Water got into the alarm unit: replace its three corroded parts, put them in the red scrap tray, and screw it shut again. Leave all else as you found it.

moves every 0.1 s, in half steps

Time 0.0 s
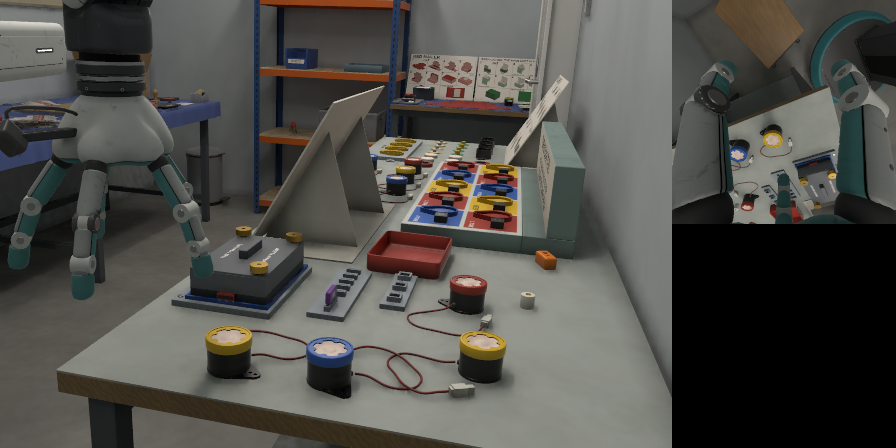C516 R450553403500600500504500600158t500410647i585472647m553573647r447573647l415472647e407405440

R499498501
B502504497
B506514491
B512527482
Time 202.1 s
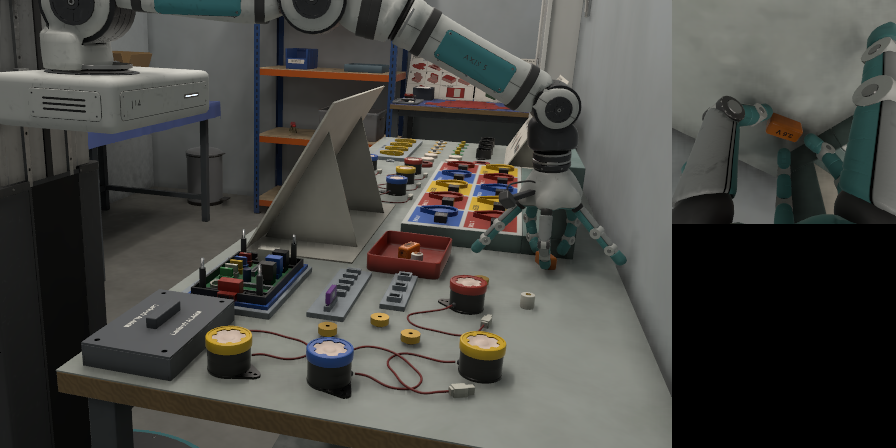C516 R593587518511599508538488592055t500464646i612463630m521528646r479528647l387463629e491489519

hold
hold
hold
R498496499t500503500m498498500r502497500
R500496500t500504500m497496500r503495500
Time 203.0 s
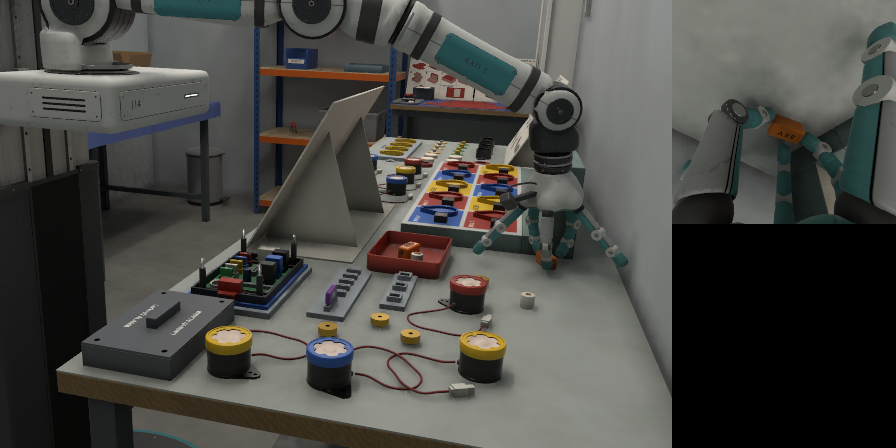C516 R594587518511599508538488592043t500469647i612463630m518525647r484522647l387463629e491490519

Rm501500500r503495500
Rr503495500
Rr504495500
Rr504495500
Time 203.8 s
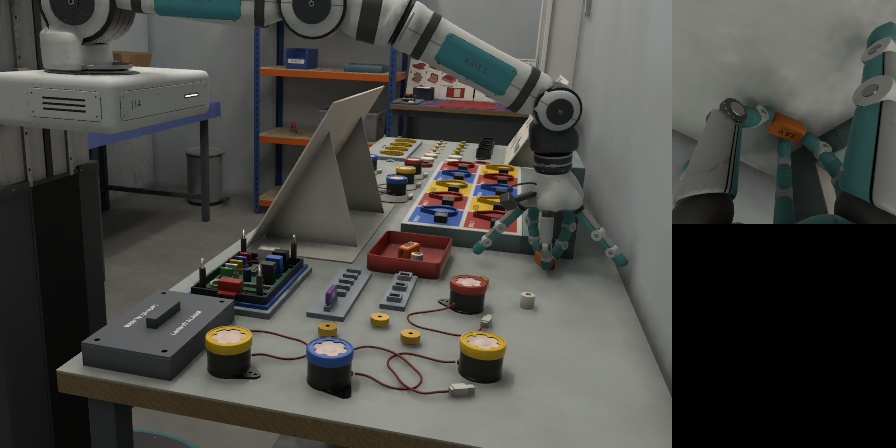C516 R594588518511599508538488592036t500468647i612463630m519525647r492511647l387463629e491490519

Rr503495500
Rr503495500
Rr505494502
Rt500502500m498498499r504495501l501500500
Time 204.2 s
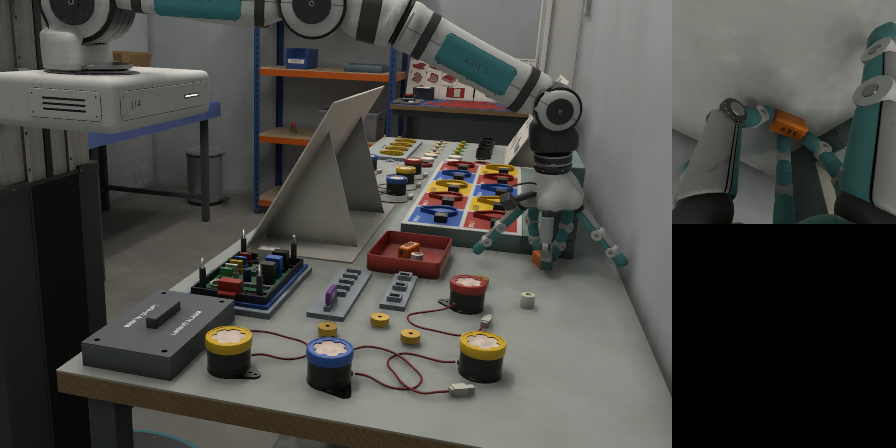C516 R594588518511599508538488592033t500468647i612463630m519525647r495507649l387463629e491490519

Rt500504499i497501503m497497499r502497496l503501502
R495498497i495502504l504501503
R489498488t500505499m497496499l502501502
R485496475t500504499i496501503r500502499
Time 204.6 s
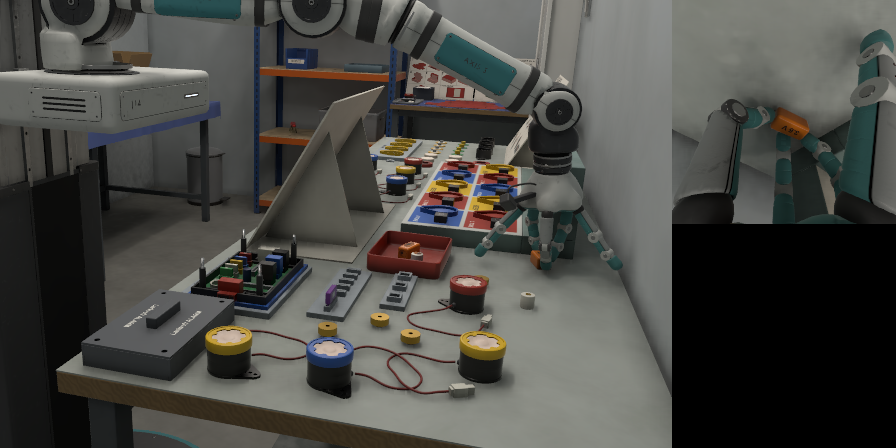C516 R593588517511599508538488592028t500470646i608465634m517524647r496504646l394465635e491489518

R479494466i495502504m498495498l499500499
R477496462
R477496460i496501503
R476498457
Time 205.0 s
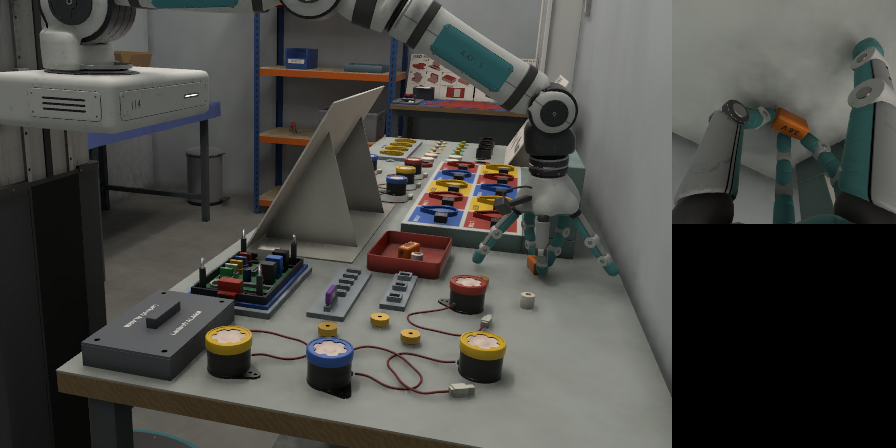C516 R589588509511599508538488592028t500470647i603467637m517524647r496505647l396466637e490482514

R476496457
R475498459
R481498465
R483500471m498496499l498499498
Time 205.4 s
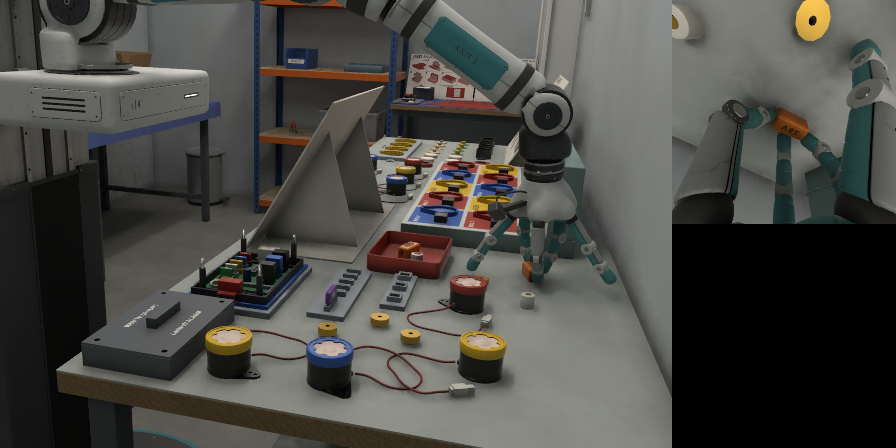C516 R585588501511599508538488592028t500470647i602467638m517524647r496505647l396466637e489478510

R488498482t500501500m499499500l499500499
Rt500499500m501500500r500501500l499500500
Rr499501500
Rt500499500m501501500
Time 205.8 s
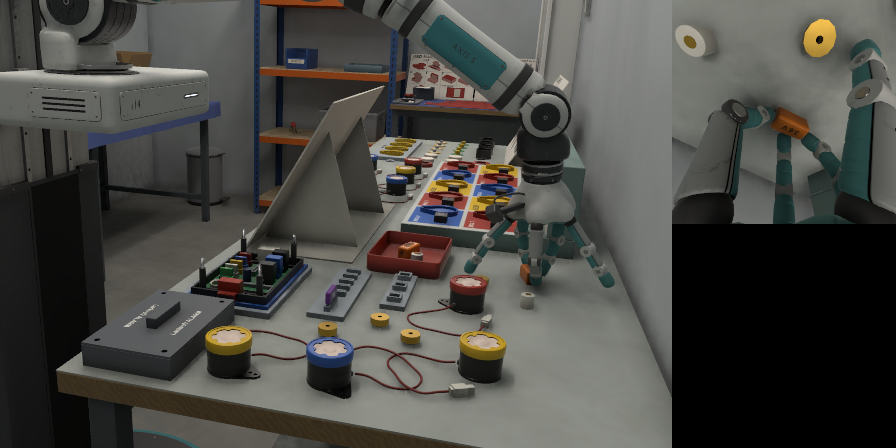C516 R584588499511599508538488592030t500469647i602467638m518525647r496506647l397467638e489477509

R498498499t500499500r499501500
Rt500497500m502503500r498503500
Rt500493500i503499497m504505500r495507500l497499498
Rt500491499i507498495m505507499r491512500l494498495
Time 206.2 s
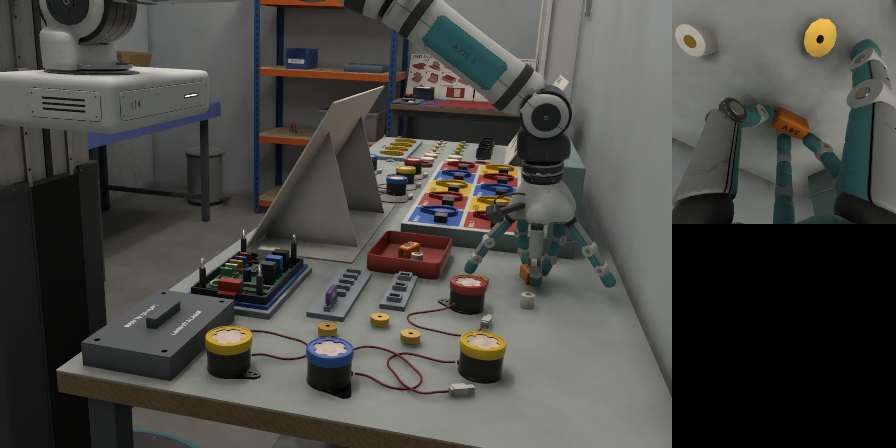C516 R584588499511599508538488592037t500465647i602466637m520528647r494509646l396466637e489477509

Rt500493500i508498494r490514501l493498494
Rt500497500i507498495m502503500r490514501
Rt500501500i503499497m501500500r491512500
Rt500502500m499499500r494509500l496499496
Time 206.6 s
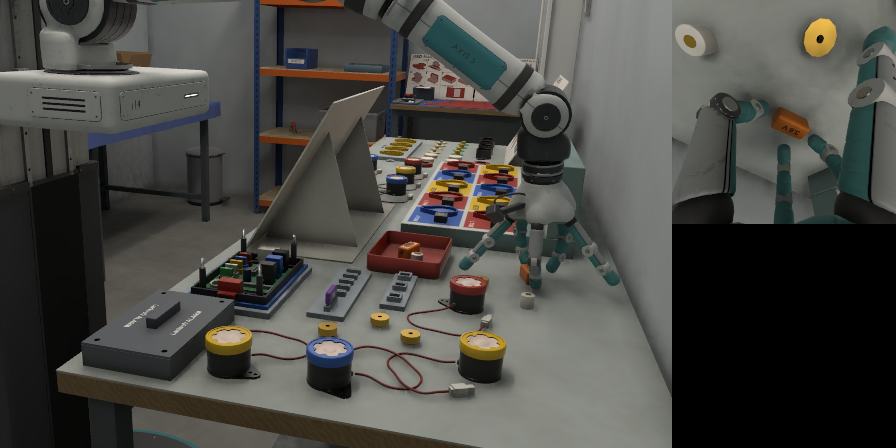C516 R584588499511599508538488592058t500459647i611464631m524533647r482524647l391465633e489477509

Rt500503500i502499498m499498500l496498496
Rm498498500
Rt500503500m498498500r499501500
Rt500502500l497499497
hold
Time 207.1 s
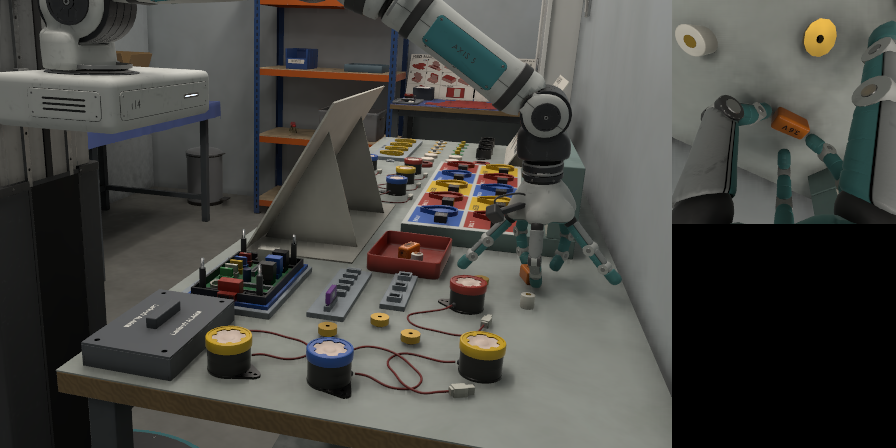C516 R584588499511599508538488592057t500464646i613463629m521530646r479529647l389464631e489477509

hold
R497476501
R497456498501506498500
R497448486504536501500
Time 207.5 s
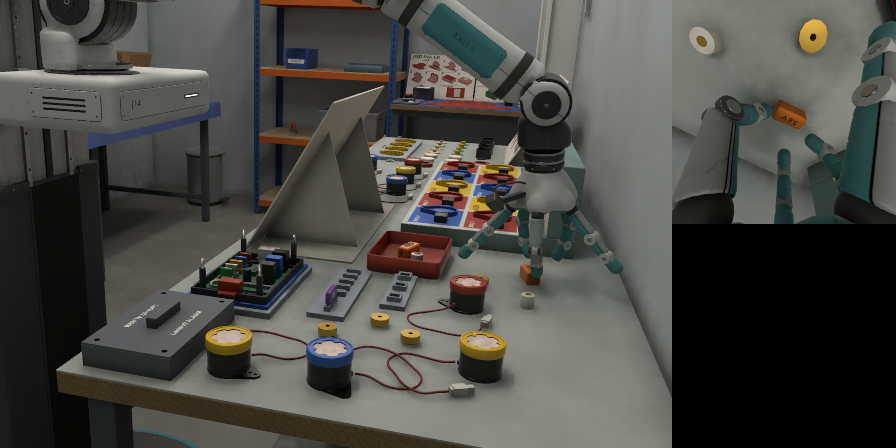C516 R584582498512599508543487590057t500464646i613463629m521530646r479530647l389464631e488473509

R497456473508568506500
R501470464506588512500
R501484460504596515500
R498494460501600516500
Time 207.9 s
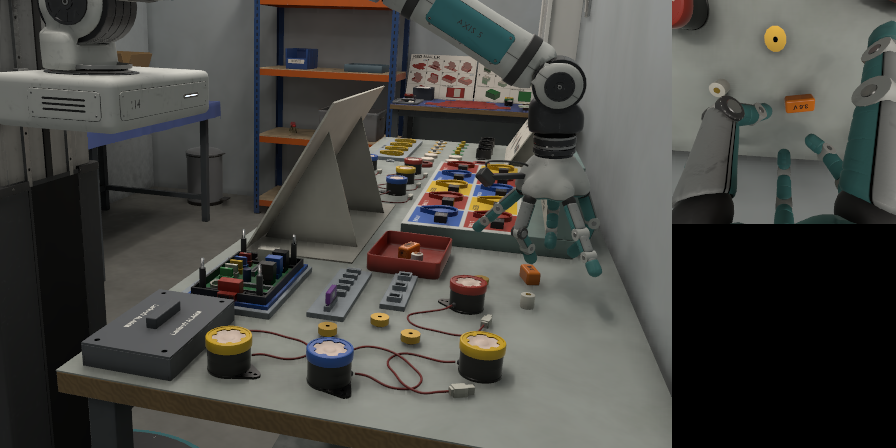C516 R585577491508600506589490545057t500464646i613463629m521530646r479529647l389464631e487473507

R500496461500600514500
R497498466498602513500
R494498474496604512500
R489498498497604508500
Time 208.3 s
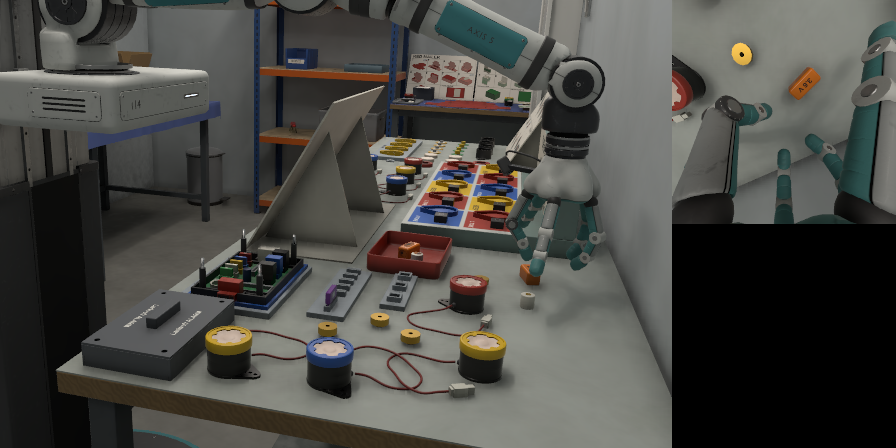C516 R584577485500600501596500471057t500464646i613463629m521530646r479529647l389464631e489482505

R488498521499602502500
R488496538500602500500
R489496541500602500500
R489502541502594501500
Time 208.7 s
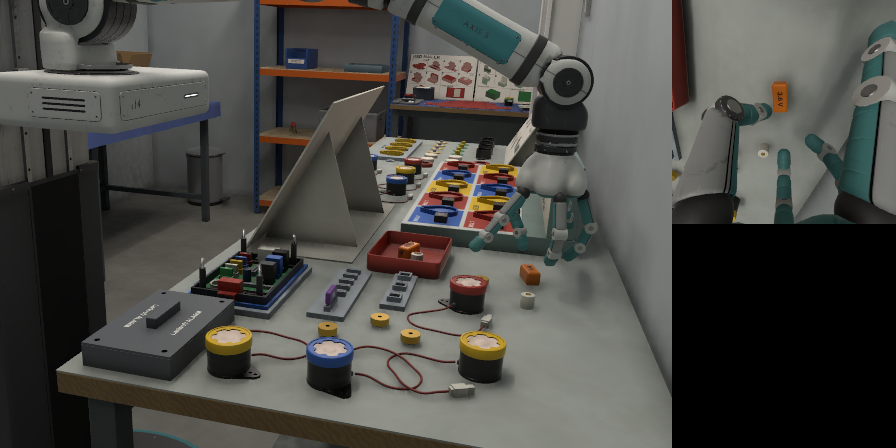C516 R582577492500600500551500414057t500464646i613463629m521530646r479529647l389464631e488477508

R489504536501582498500
R491508530501562498500
R494508520500540500500
R494508508502520501500
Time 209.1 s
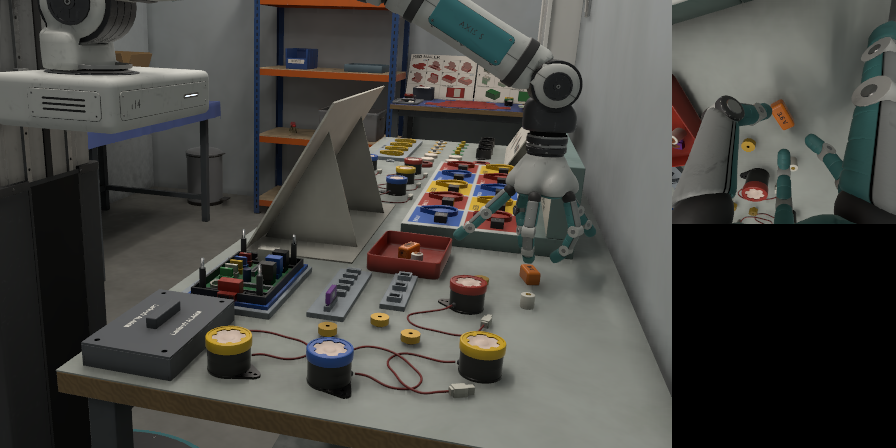C516 R581579498500600500513500401057t500464646i613463629m521530646r479529647l389464631e488474511

hold
hold
R498496499
R498498499
R498514499498500499500
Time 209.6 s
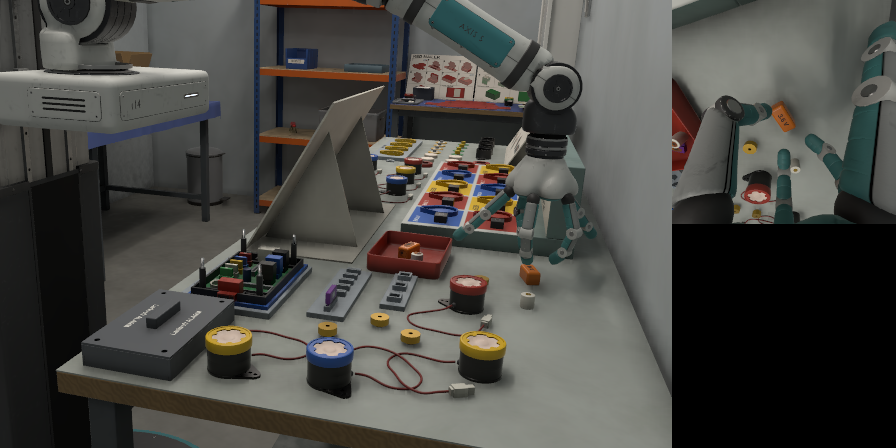C516 R581580498500600501512501401057t500464646i613463629m521530646r479529647l389464631e489474511

R499530497
R498534499
R498526499
R498512499
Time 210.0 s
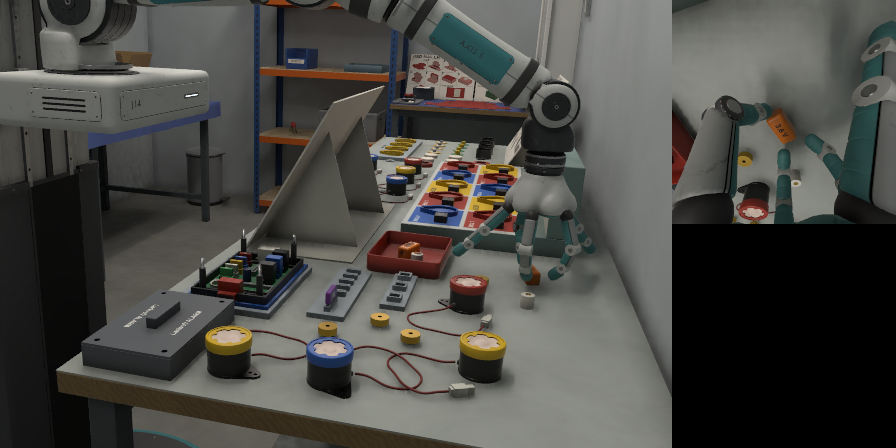C516 R581586498500600500512500401057t500464646i613463629m521530646r479529647l389464631e489479511

R496504499
hold
hold
Rt500501500m500499500r501499500
Rt500504500m498496500r503496500
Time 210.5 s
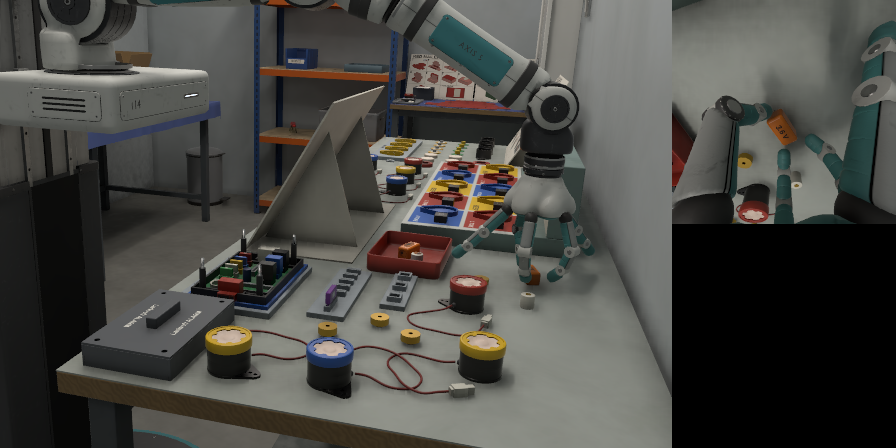C516 R581587498500600500512500401056t500464646i613463629m521529646r479529647l389464631e489480511

Rt500505500
Rt500505500m497496500r503496500
Rt500505500m497496500r503496500
Rt500505500m497496500r503496500
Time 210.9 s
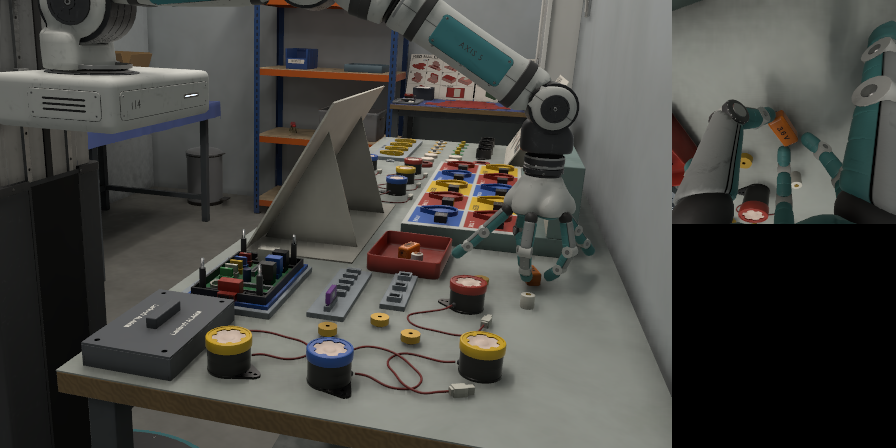C516 R581587498500600500512500401044t500470647i613463629m518524647r482525647l389464631e489480511

Rt500499500m497496500r500499500
Rt500499500m497496500
R498498499m497496500
Rt500502499m499500499r502498499
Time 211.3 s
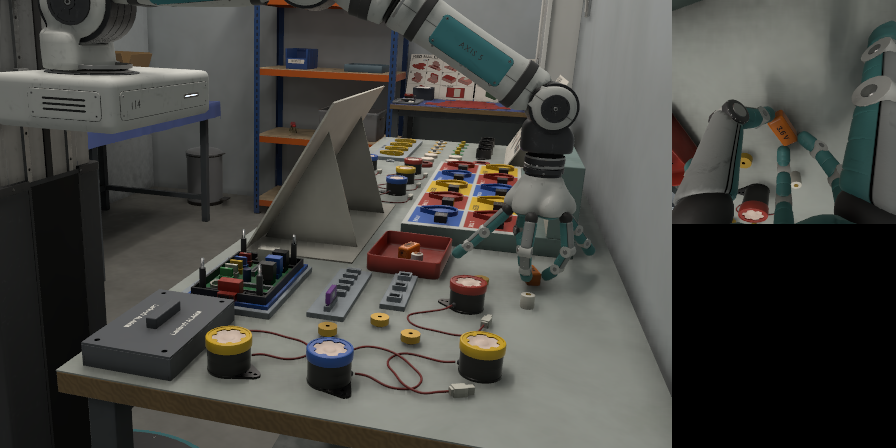C516 R581587498500600500512500401042t500469647i613463629m515521647r481524647l389464631e489480511

Rt500506498i498501502m498498498r504496498l500500499
Ri495502504l503501502
Ri494502505r504496498l504501503
Ri494502505r503495498l502501502
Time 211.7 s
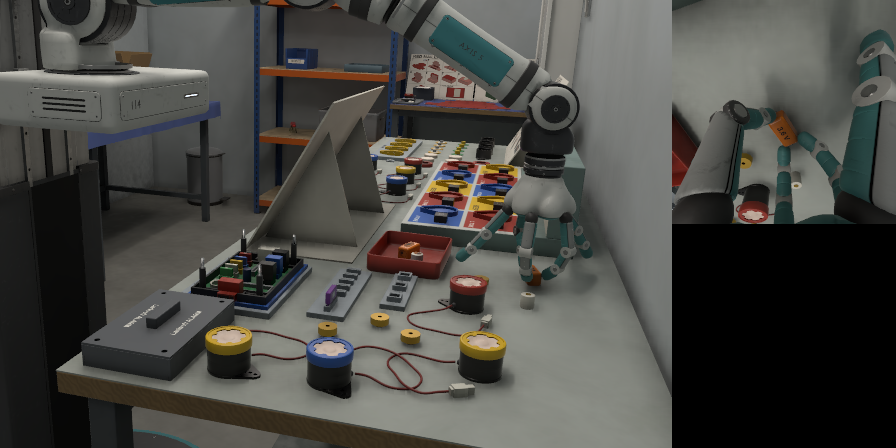C516 R581587498500600500512500401041t500471646i608465633m516521646r482524647l396466637e490480511

Ri494502505l500501500
R498494499i494502505l499500499
R498480499i495502504
R494462498500498500500l503500502
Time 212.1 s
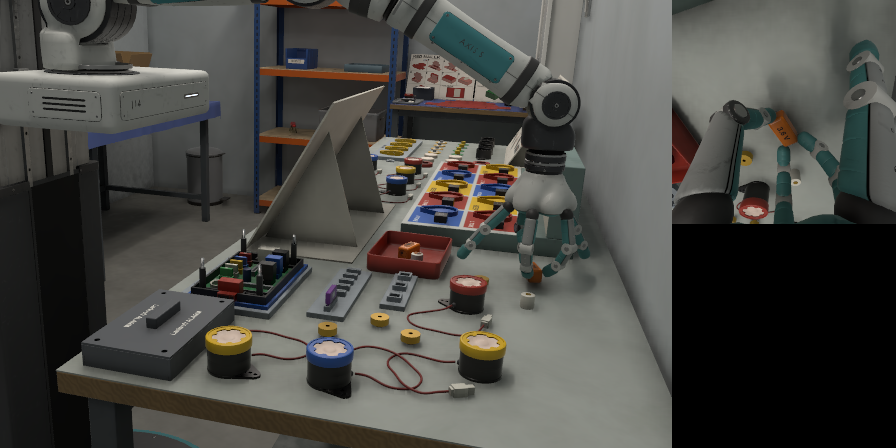C516 R581584498501600500512500401041t500471646i601467639m515521646r482524647l396466636e489479512

R470450491500492500500
R441446484500486500500l504501503
R417450477500478500500
R400460472499470502500
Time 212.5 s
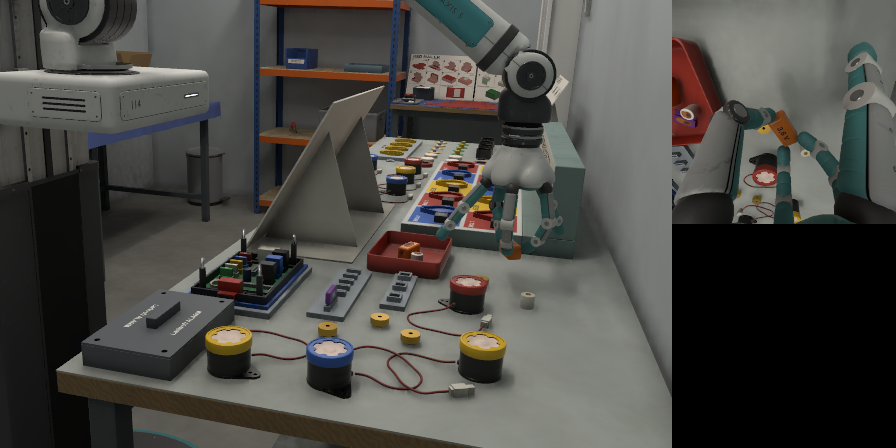C516 R568574495501600500524500403041t500471646i601468639m515521646r482524647l399467639e484460510

R390468470499464502500
R385474469501462503500
R382476467501458503500
R382478467500454500500
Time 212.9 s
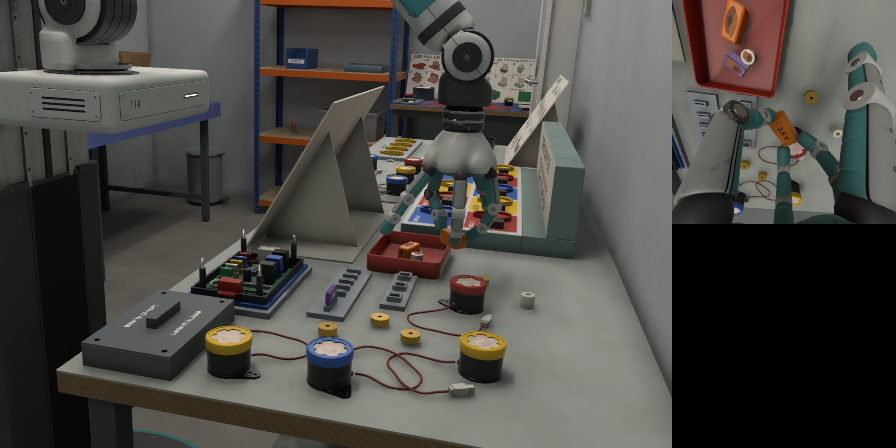C516 R544569488501600500552499415041t500471646i601468639m515521646r482524647l400467640e472440507

R383480468500452500500
R382482467501452503500
R382482467501452503500
R383482468499452502500
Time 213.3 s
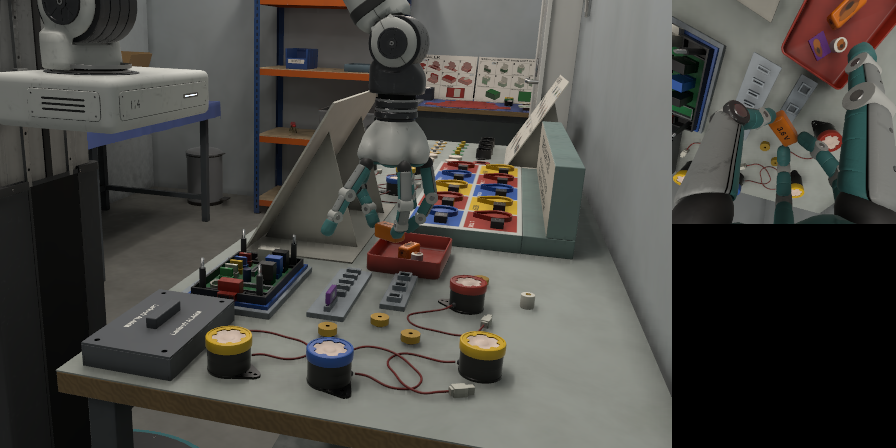C516 R519566482501600500579499438041t500471646i601468639m515521646r482524647l400467640e458427505

R383484468499454502500
R382488467499456502500
R382490467499458502500
R382492470499462502500m497499499r504496498l499500499
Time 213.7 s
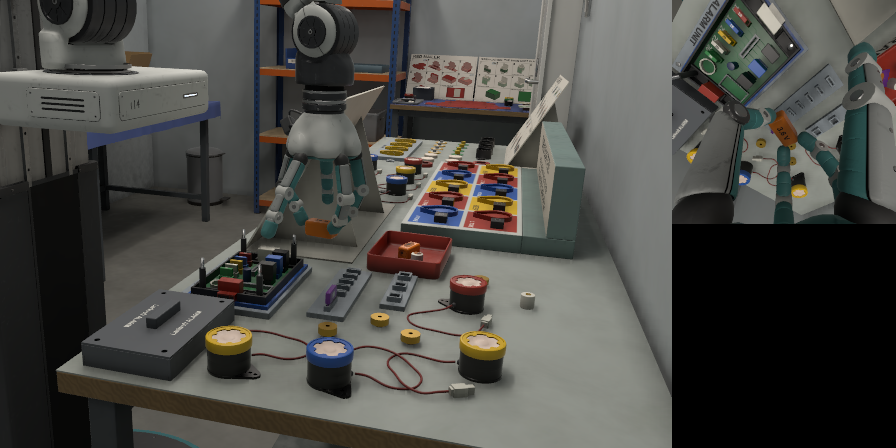C516 R495563475501600500594499466041t500471646i601468639m515521646r482524647l400467640e444418503

R390498470501468503500
R400504472501474503500
R424512479499482502500r504495498l502501501
R455518488499488502500
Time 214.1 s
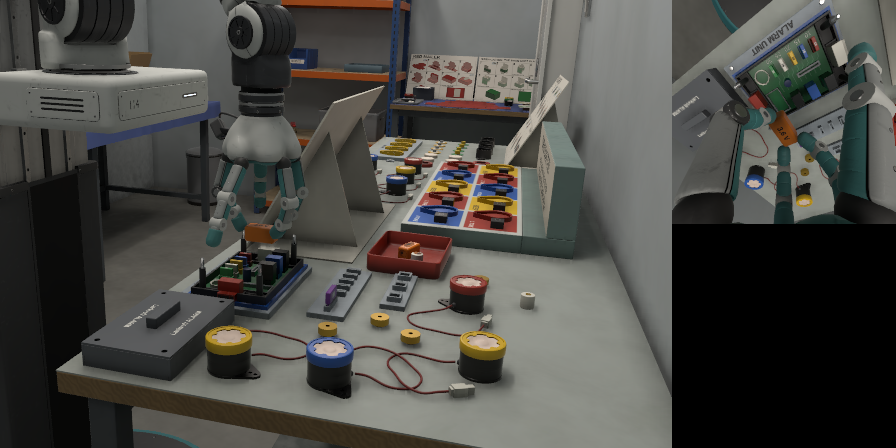C516 R476565470501600500599499483041t500471646i601468639m515521646r482524647l400468640e435414501

R477516494499494502500
R492508497
hold
hold
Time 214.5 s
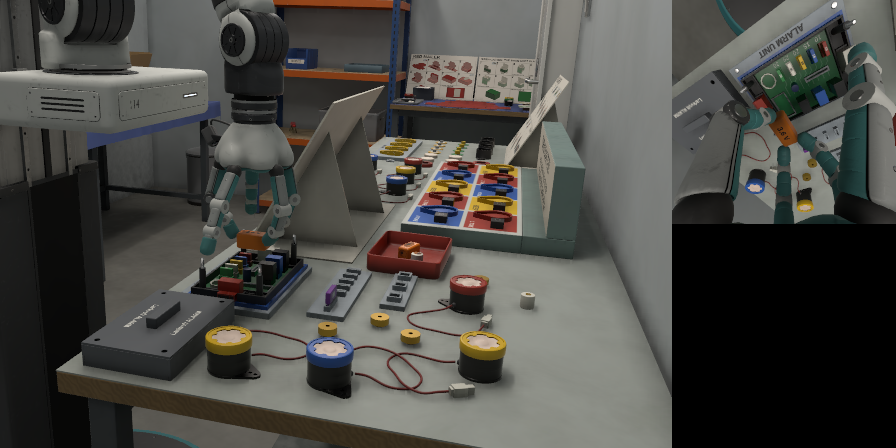C516 R474567469500600500599500485041t500471646i601468639m515521646r482524647l401468640e436414499

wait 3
R499500502
hold
hold
R497500501
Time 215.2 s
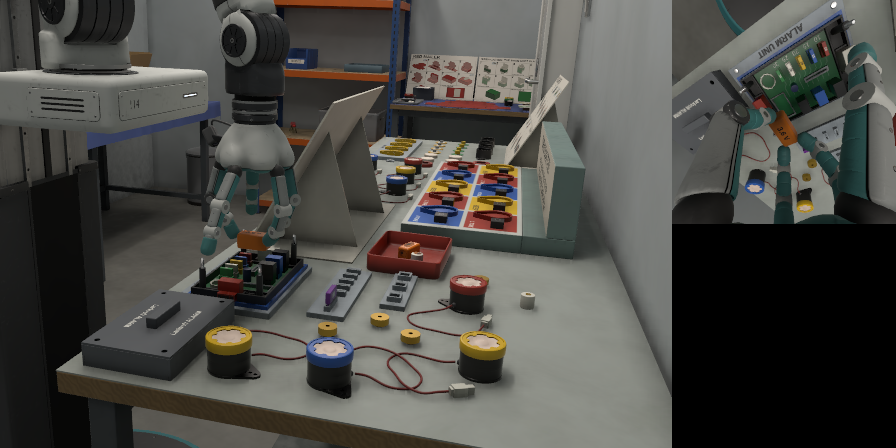C516 R475567470500600500599500484041t500471646i601468639m515521646r482524647l401468640e436415499

R498516499500498500500
R498534499500496500500
R498546499
R498548499
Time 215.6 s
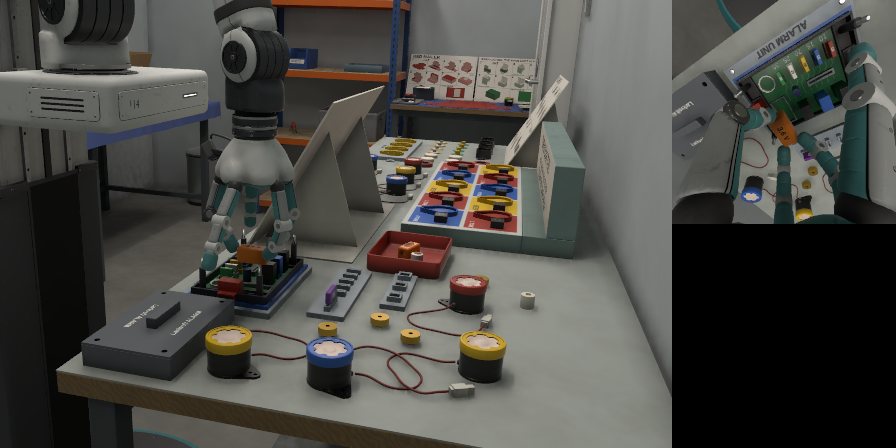C516 R475573469500600500599500486041t500471646i601468639m515521646r482524647l401468640e441418495

R498542499
R498532499
R497516501m498499500r505495498l501500501
R497504501
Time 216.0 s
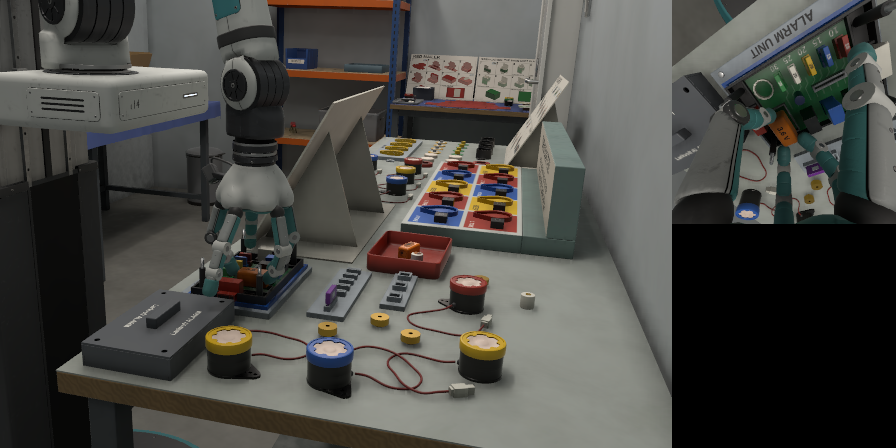C516 R475581469500600500599500486041t500471646i601468639m515521646r482524647l402468640e446423491

hold
hold
R499502502
R499504502
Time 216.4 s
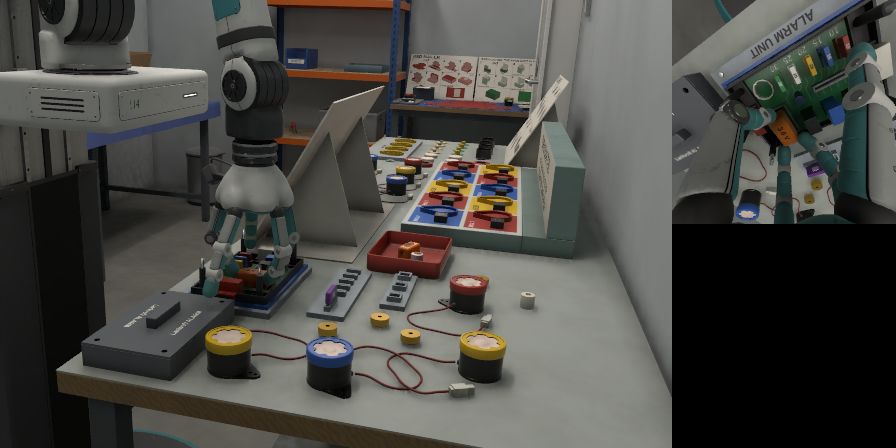C516 R475581469500600500599500486041t500471646i601468639m516521647r483524647l402468641e446423491

R499506502
R500504500
R498504499
R497502501
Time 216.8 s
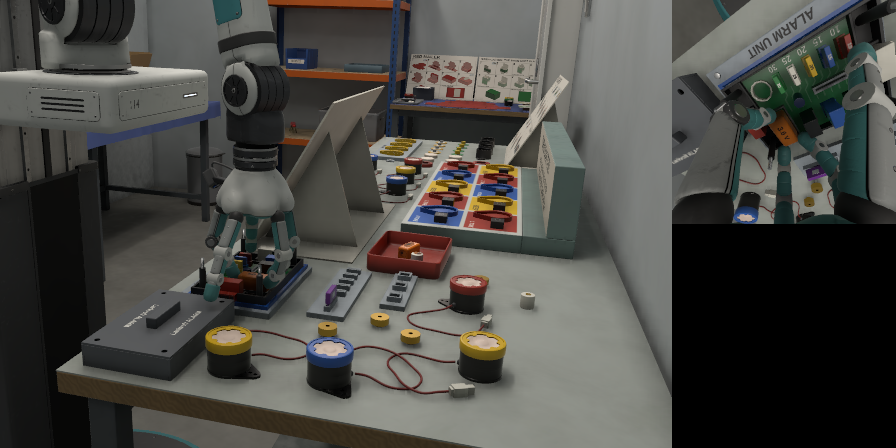C516 R475582469500600500599500486041t500471646i601468639m516521647r483524647l402468641e447424491

hold
hold
hold
R498500499
R498502499t500503499m498499499r503496498
